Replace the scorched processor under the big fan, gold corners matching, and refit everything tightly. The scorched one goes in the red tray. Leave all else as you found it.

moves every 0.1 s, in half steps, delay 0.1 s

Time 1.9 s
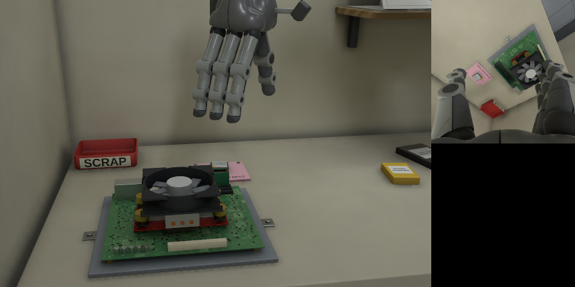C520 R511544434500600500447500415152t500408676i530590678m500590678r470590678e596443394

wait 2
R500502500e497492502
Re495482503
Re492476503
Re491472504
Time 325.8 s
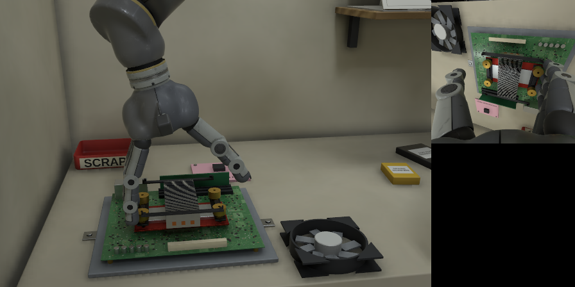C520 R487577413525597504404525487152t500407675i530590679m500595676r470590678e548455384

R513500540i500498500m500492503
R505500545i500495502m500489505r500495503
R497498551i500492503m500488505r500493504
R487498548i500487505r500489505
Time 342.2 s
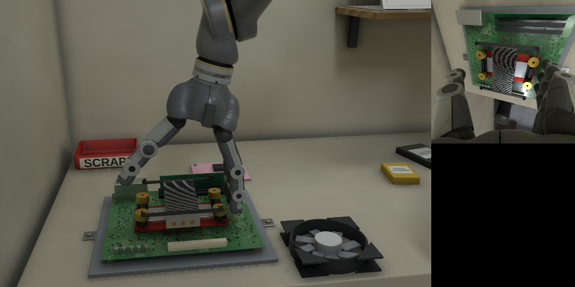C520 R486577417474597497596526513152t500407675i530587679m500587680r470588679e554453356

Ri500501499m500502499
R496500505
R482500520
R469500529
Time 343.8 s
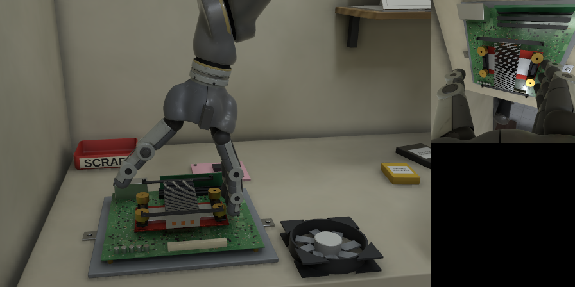C520 R485577416474597498596526514152t500407675i530586680m500588679r470586679e554453356

R468500513m500502499r500503499
R472500478
R479498466e500510473
R487500460m500495503
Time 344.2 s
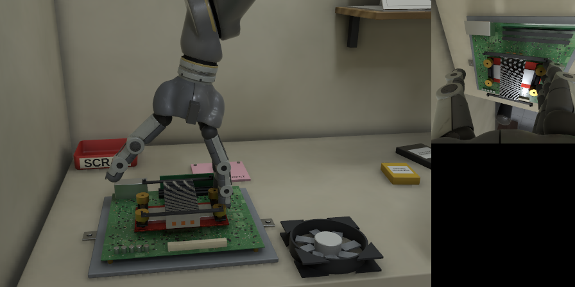C520 R480577420475597498596525513152t500407675i530592677m500595676r470593677e550456359

R495498455m500492504r500495502
R504498448i500493503m500491504
R517500444i500492504m500490504r500492503
R524500458i500487506m500496501r500489505
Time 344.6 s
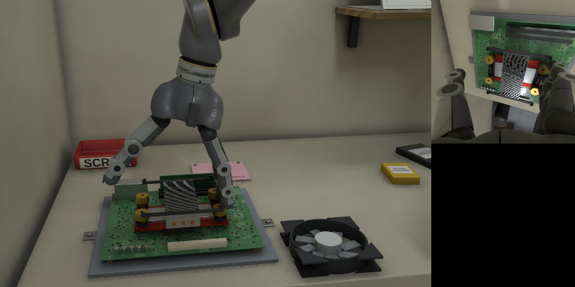C520 R480577417475597498595525518152t500407675i530599674m500592678r470598675e552456355

R526502509i500488506m500501500r500491504
R522502541i500497501r500499500
R499500554i500502499r500502499
R475500545
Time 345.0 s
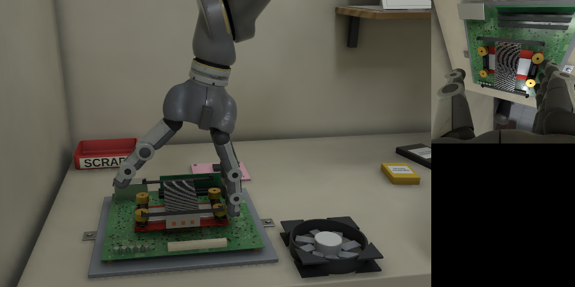C520 R485577416474597498596526514152t500407675i530587680m500590679r470587680e554453356

R466500511m500500499r500502499
R471500479i500502499
R479498466m500497501r500501500
R487498460m500494502
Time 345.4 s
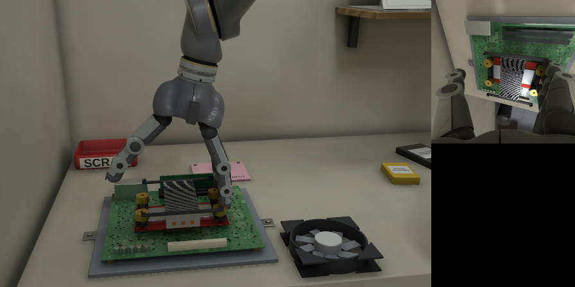C520 R480578420475597498596525513152t500407675i530592678m500595676r470592677e550457358

R495498455i500496501m500492503r500495502
R504498448i500493503m500490504r500493503
R518498446i500491503m500491504r500492503
R524498461i500486506r500489505
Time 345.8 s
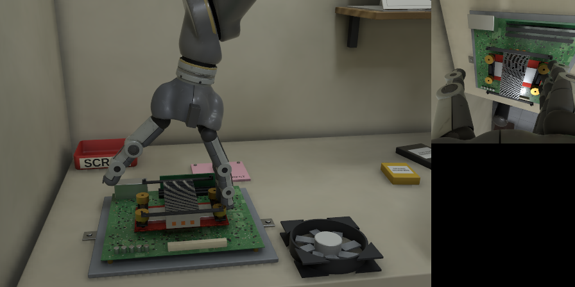C520 R480578417475597498595525518152t500407675i530600674m500591677r470598675e552455356

R527502510i500488505r500491503
R522502541i500496502m500498501r500499500
R496498554i500502500m500501500r500502499
R475500545i500504499m500503499r500504499e472524522
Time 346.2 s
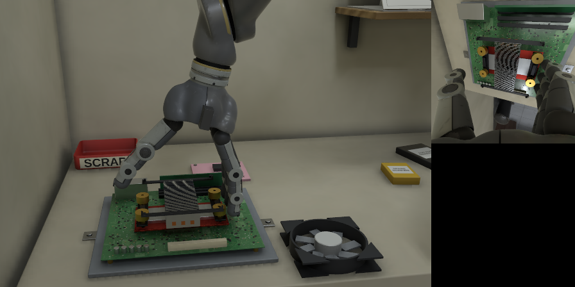C520 R485577416474597498596526514152t500407675i530586680m500587679r470587679e554453356

R466502511
R469500478
R481498467i500501499
R487498460m500494502r500497501
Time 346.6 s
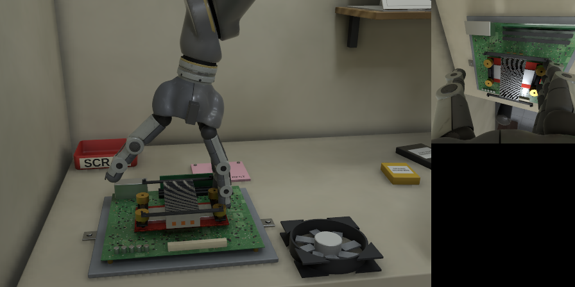C520 R480578420475597498596525513152t500407675i530592678m500596676r470593677e550457358

R494498453i500496501m500492503r500495502
R503498446m500491504r500493503
R518498446i500492503m500490504r500492503
R524500458i500487506m500496502r500489505
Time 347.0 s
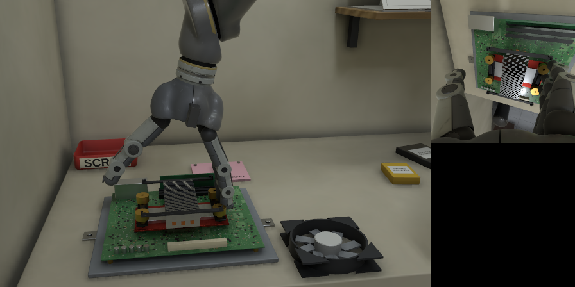C520 R480577417475597498595525518152t500407675i530600674m500592677r470598675e552456355

R526502509i500488506m500501500r500490504
R522502541i500497501r500499500
R499500554i500502500r500502499
R475500544i500504498r500504498
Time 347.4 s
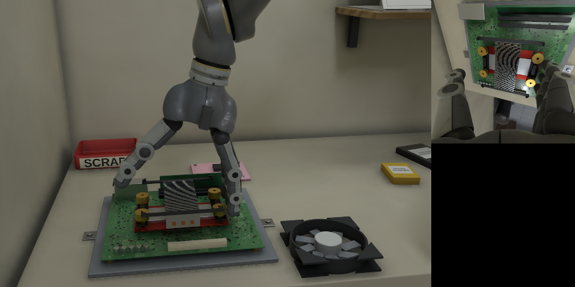C520 R485577416474597498596526514152t500407675i530587680m500590679r470586680e554453356

R466500511i500503499r500503499
R471500479
R479498466m500497501
R487498460m500495502
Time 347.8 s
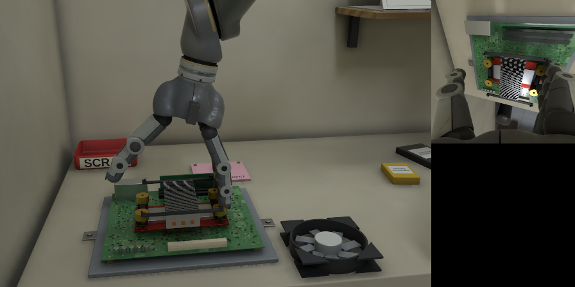C520 R480578420475597498596525513152t500407675i530592677m500595676r470593677e550457358

R495498455i500495502m500493503r500495503
R503498449i500493503m500491503r500493503
R518498446i500491504m500491504r500492504
R525498460i500486506r500488505
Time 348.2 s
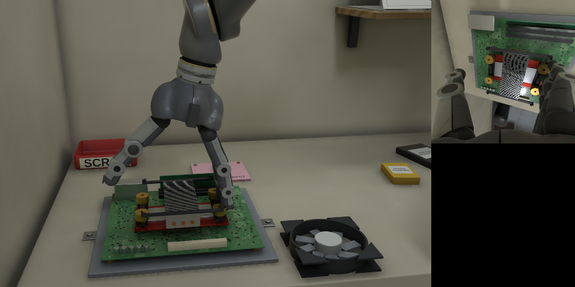C520 R480577417475597498595525517152t500407675i530600674m500592678r470598675e552455356

R527502510i500487505m500497501
R523502540i500498501r500499500e494498519
R514500534i500503499m500500499r500503499
R505500511m500503498
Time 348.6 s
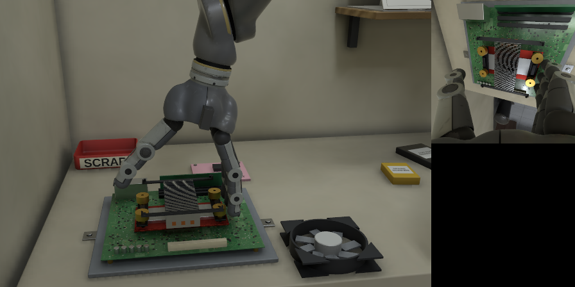C520 R485577416474597498596526514152t500407675i530586680m500587679r470587680e554453356

Rm500504499r500502499
hold
R500498500
R500488500
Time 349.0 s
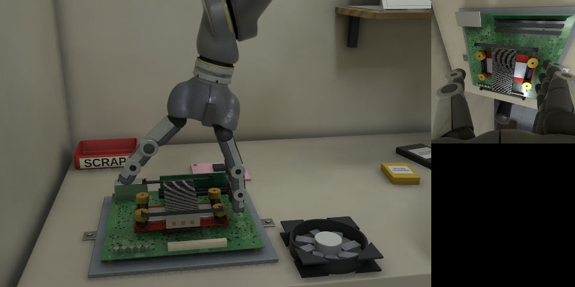C520 R486577417474597497596526513152t500407675i530590679m500591678r470590678e554453357

R499474498
R502462499
R502456499
R500464500
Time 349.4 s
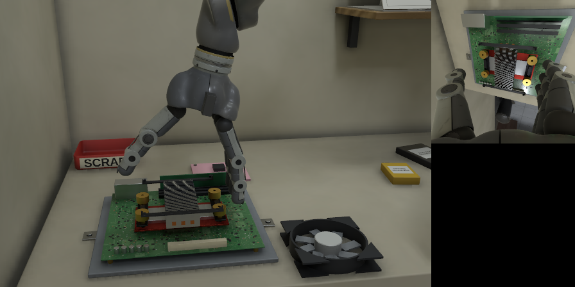C520 R486572417474597497596526513152t500407675i530590679m500591678r470590678e556450356

R498474501
R500488500
R500496500
hold
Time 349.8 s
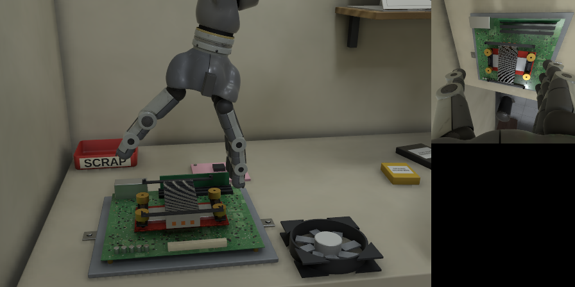C520 R486566417474597497596526513152t500407675i530590679m500591678r470590678e559448356

hold
Ri500501499r500501500
Ri500506497r500506497
Ri500517491r500517492
Ri500523488r500521489
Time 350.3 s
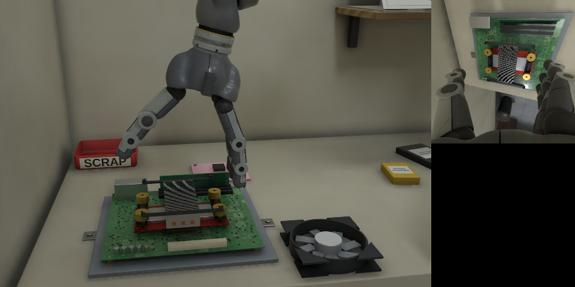C520 R486566417474597497596526513152t500407675i530593677m500591678r470593677e559448356

Ri500521487r500523486
Ri500516489r500520486
Ri500514489r500512490
Ri500509493r500508493
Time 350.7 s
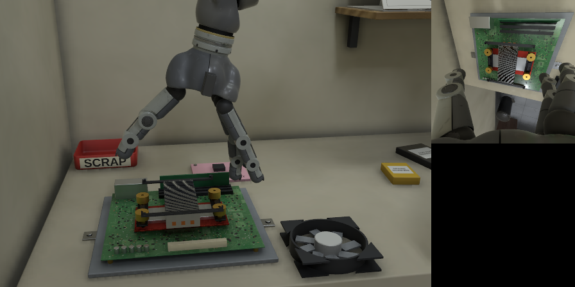C520 R486566417474597497596526513152t500407675i530617663m500591678r470620661e559448356

Ri500506495
R500498500t500505501m500496500
R498494501500504497500t500513501i500501499m500488500
R494488502501508494500r500503497
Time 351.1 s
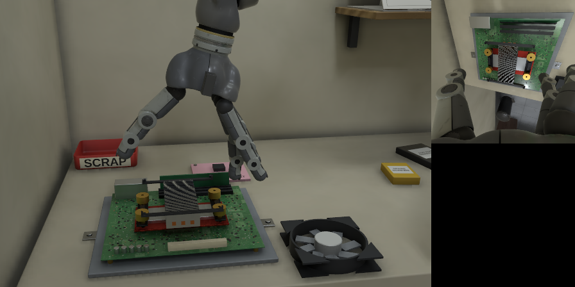C520 R486566417475597497596526512152t500409676i530624657m500588679r470622660e559448356

R487492502500514490500t500511499m500490499
R483498504501520487500t500508499m500490499
R482502506500520486500t500507499m500489499
R482500503500520486500t500506500m500488500
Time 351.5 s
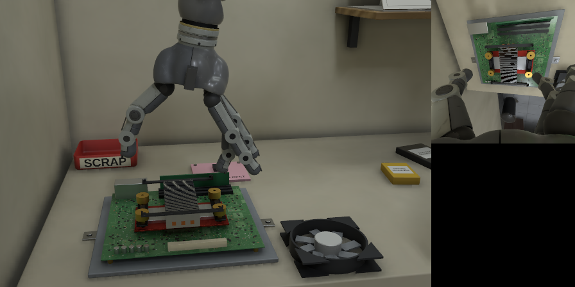C520 R483564418482598500598518500127t500423676i530624657m500573678r470621660e556452352

R483500504500522486500t500506500m500487500
R483500504498520487500t500507500m500487501
R482500506498520487500t500508499m500487500
R482500506498522487500t500508500m500488500
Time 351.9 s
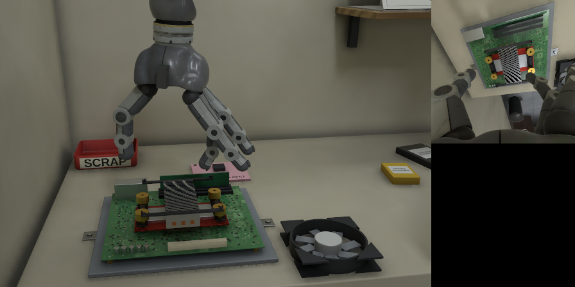C520 R479564419494600501599506484105t500430676i530624657m500558678r470621660e549461351

R482500506496520488500t500509500m500488500
R482500506496520488500t500509500m500488500
R483500507496520488500t500510500m500488500
R483502504494520487500t500510500m500488500
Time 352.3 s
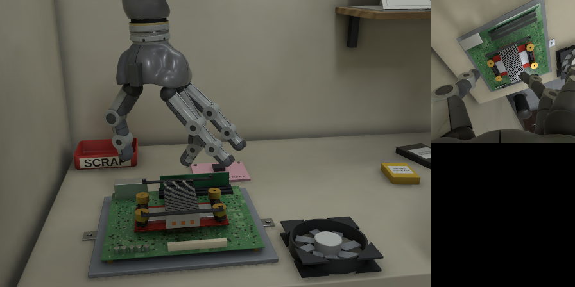C520 R476564420504600499595496468082t500439676i530624657m500544678r470621660e543468355

R483502504494520487500t500510500m500488500
R483500507494520487500t500509500m500488500
R483500507492522489500t500511500m500489500
R483500507493522490500t500512500m500495500
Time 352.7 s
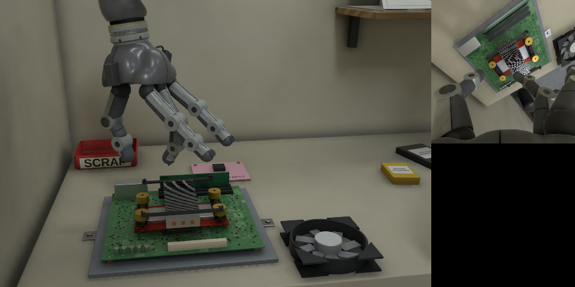C520 R472564421514599493587485454057t500450676i530624657m500530678r470621660e537476362

R485502506493520490500t500512500m500496500
R486502505493518490500t500512500
R487506506493516493500t500512500
R491510504494512495500t500512500
